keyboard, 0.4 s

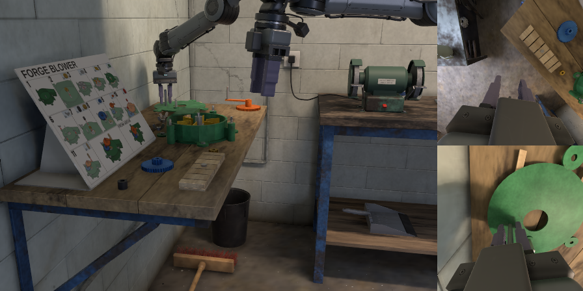R -220 327 1742, 0 100 0, 98 0 18, 24. L 92 145 898, -11 99 -5, -38 0 92, 39. Base. Camera 1217, 0 29 96, 100 0 0

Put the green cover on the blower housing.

R> r1 x24
